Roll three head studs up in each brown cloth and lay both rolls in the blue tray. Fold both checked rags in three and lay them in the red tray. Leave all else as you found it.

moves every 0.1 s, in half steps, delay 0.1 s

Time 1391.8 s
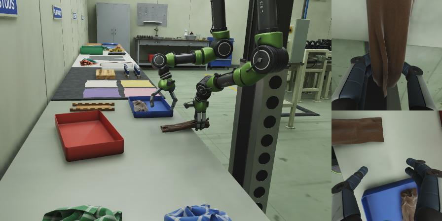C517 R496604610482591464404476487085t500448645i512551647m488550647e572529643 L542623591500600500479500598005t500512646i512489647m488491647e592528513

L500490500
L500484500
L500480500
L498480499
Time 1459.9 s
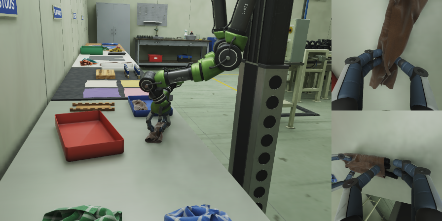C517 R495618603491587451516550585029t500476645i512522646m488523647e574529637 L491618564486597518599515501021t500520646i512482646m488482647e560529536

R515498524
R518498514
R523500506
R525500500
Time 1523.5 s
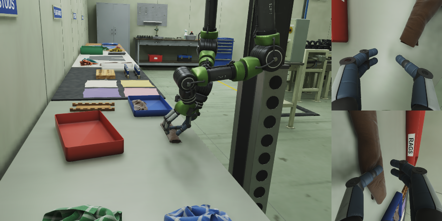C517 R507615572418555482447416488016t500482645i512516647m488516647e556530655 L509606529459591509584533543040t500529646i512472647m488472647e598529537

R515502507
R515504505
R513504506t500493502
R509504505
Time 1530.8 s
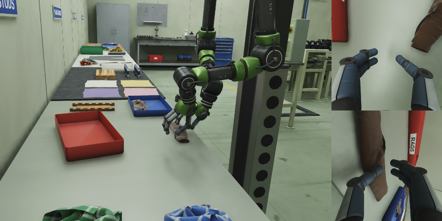C517 R519615575418555482447416488016t500483645i512516647m488516647e553529659 L509606529459591509584533543040t500529646i512472647m488472647e598529537

R500498500
R499494502
R499490502
R497484501
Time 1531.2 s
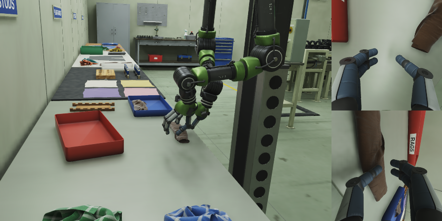C517 R518614575418555482447416488019t500480646i512516647m488516647e553529659 L509606529459591509584533543040t500529646i512472647m488472647e598529537

R493480502t500495502
R481484506t500498501
R467490510t500503500
R460496514t500507498
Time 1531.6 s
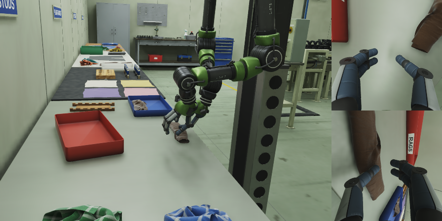C517 R516611575418555482446416488023t500475648i512516647m488516647e554529661 L509606529459591509584533543040t500529646i512472647m488472647e598529537

R458500513t500507498
R468506508
R480512504
R489514501
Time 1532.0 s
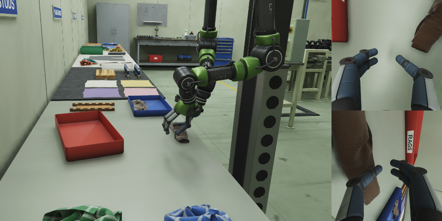C517 R511612577418555482446416488017t500482646i512516647m488516647e556529662 L509606529459591509584533543040t500529646i512472647m488472647e598529537

R496514501
hold
hold
hold
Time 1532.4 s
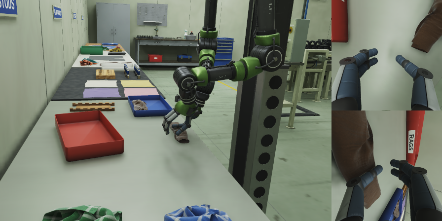C517 R510614577418555482447416488017t500482646i512516647m488516647e556529661 L509606529459591509584533543040t500529646i512472647m488472647e598529537

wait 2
R500502500
R500504500
R500506500
R502506501
R502506501
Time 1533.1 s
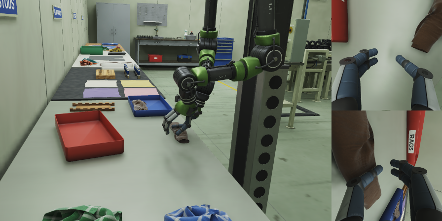C517 R509614577418555482447416488016t500483646i512516647m488516647e556529660 L509606529459591509584533543040t500529646i512472647m488472647e598529537

hold
R506504502
R508502503t500497501
R511502504t500496501
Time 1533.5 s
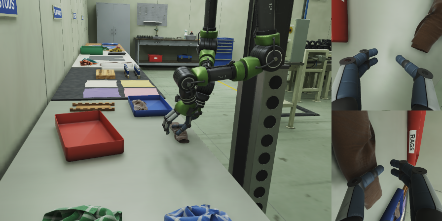C517 R510615577418555482446417488014t500485645i512516647m488516647e556529660 L509606529459591509584533543040t500529646i512472647m488472647e598529537

R513502504
R515502505t500495501
R515504505
R515504505t500494501
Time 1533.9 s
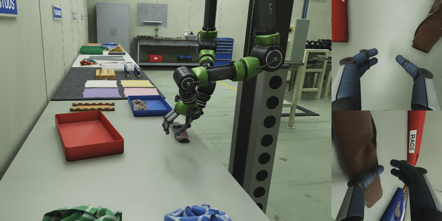C517 R512615577418555482446416488014t500485645i512516647m488516647e556529661 L509606529459591509584533543040t500529646i512472647m488472647e598529537

R515502505
R515502505t500493502
R515504505
R515504505t500493502
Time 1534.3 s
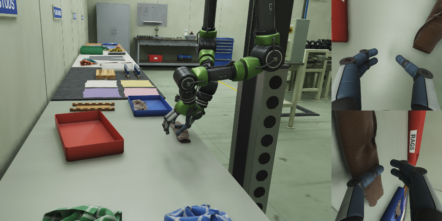C517 R514615578418555482446416488014t500485645i512516647m488516647e555529661 L509606529459591509584533543040t500529646i512472647m488472647e598529537

R515504505t500492502
R515504505
R515504505t500491502
R515504507
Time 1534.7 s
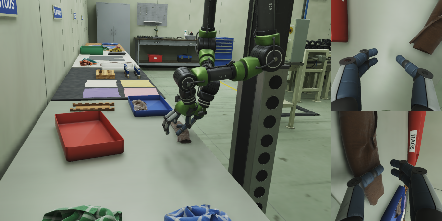C517 R516615578418555482446416488014t500484645i512516647m488516647e554529662 L509606529459591509584533543040t500529646i512472647m488472647e598529537

R513502506t500491502
Rt500491503
R507504504t500491503
Rt500491502
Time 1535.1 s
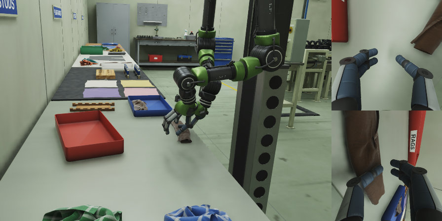C517 R518614578418555482447416488016t500483645i512516647m488516647e553528662 L509606529459591509584533543040t500529646i512472647m488472647e598529537

Rt500491502
hold
hold
hold
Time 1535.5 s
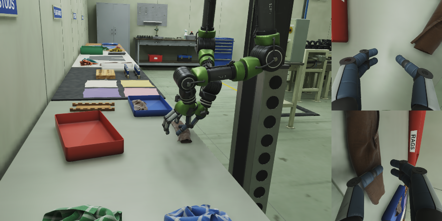C517 R518614578418555482447416488016t500483645i512516647m488516647e553528662 L509606529459591509584533543040t500529646i512472647m488472647e598529537

R499496502
R499490502
R497480501t500491502
R497474501
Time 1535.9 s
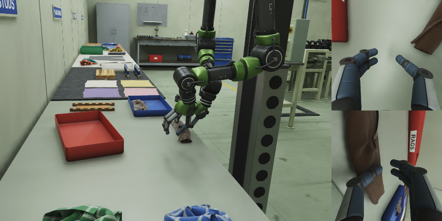C517 R518614578418555482446416488019t500480646i512516647m488516647e553528663 L509606529459591509584533543040t500529646i512472647m488472647e598529537

R496474501501498496500
R496476501501498492500t500504499
R494482504499496483500t500507498
R494486506497494476500t500507498
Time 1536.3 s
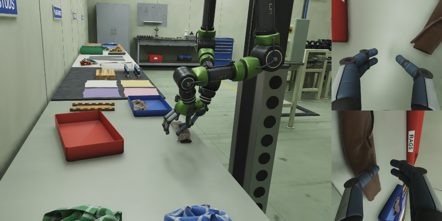C517 R517610578419556482445417487024t500475647i512516647m488516647e554528664 L509606529459591509584533543040t500529646i512472647m488472647e598529537

R492490510497492472500
R492490512498490468500t500502500
R493492515498490468500
R494492517499490466500
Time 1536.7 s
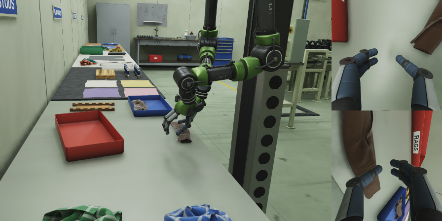C517 R516609579429567478435426486017t500482645i512516647m488516647e558527668 L509606529459591509584533543040t500529646i512472647m488472647e598529537

R494494519496490467500
R493494521496492467500
R493496521497492472500
R494496517499494479500
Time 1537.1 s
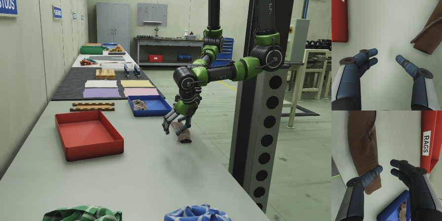C517 R515608583445579474422440483017t500482646i512516647m488516647e568526668 L509606529459591509584533543040t500529646i512472647m488472647e598529537

R499498510499496485500
hold
R501500503
hold
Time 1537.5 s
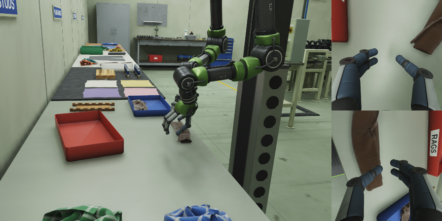C517 R515608584452583472417447481017t500482646i512516647m488516647e570526667 L509606529459591509584533543040t500529646i512472647m488472647e598529537

hold
hold
R503500503500496500500 L508500509499504502500t500491500i500509500m500509500
R508498507500492500500 L517500520499510504500t500498500i500502500m500502500
R515498513499486497500 L529500535496520505500t500495499i500505499m500505499
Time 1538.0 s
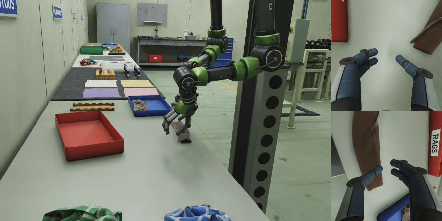C517 R515608585453584472417447481017t500482646i512516647m488516647e571526667 L509606529459591510584534543032t500525646i512476647m488476647e599529537

R522498518497480495500 L537500548496526507500t500495500i500506500m500506500
R525498519497476495500 L543502556495530509500t500495500i500505500m500505500
R528500518497474495500 L542502558495532509500t500496500i500505500m500505500
R531502514497474495500 L543502561497532509500i500502499m500502499
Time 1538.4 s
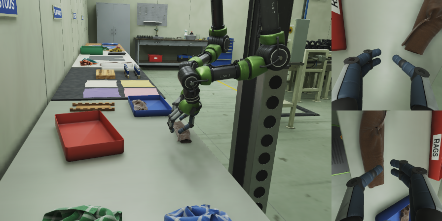C517 R517608587457584467418448474017t500482646i512516647m488516647e573525668 L513606535457590512587537532023t500521645i512480647m488481647e604527536

R532502511497474495500 L544502565497532508500t500495499i500504499m500504499
R537504508498474493500 L544504571498530506500t500499500i500501500m500501500
R539508509500474494500 L546506576498530506500t500496499i500503500m500503500
R538512506500474494500 L545508580498528506500t500499500i500499500m500499500
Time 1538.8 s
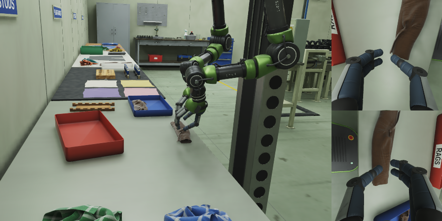C517 R523608589466585460422451462017t500482646i512516647m488516647e575523671 L521607547456588519590542515016t500517645i512484646m488484646e612525529

R532514506499474496500 L547510581500528506500t500501501i500500501
R522514503499478496500 L544510578501528504500m500499501
R514514502499484497500 L542512571501528504500
R506514502 L533512559501528504500
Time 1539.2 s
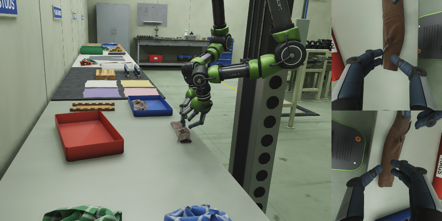C517 R528610589473586456426452453017t500482646i512516647m488516647e576523672 L527608558456587523590544502017t500517646i512484647m488483646e613524521

R502514501 L527514547501528504500
R500514500 L517514531499524504500
R500514500 L509514518499518502500
R500516500 L503516509
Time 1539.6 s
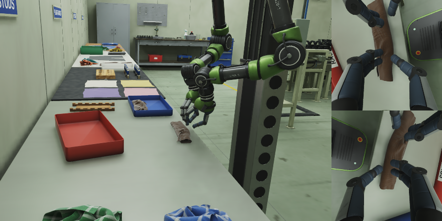C517 R529612589475586455427453450017t500482646i512516647m488516647e576523671 L532610567458586530588547488017t500518646i512484647m488483647e610524514

R500516500 L501520504
R500516500 L502522501
R500518500 L500524500
R500518500 L500526500
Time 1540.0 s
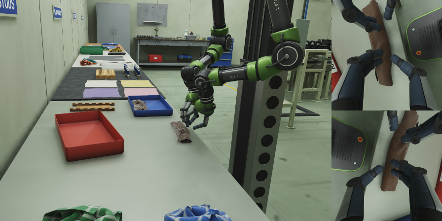C517 R529615589475586455427453450017t500482646i512516647m488516647e575523670 L532613567459586531587547485017t500518646i512484647m488483647e609524515

R500518500 L500526500
R500516500 L500524500
R500512500 L500520500
R500508500
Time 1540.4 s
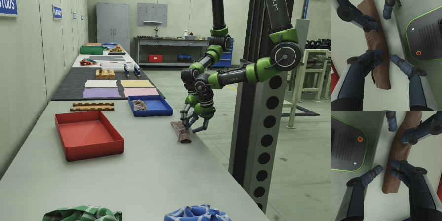C517 R529618589475586455427453450017t500482646i512516647m488516647e575524669 L532617567459586531587547485017t500518646i512484647m488483647e608525516

hold
hold
hold
hold
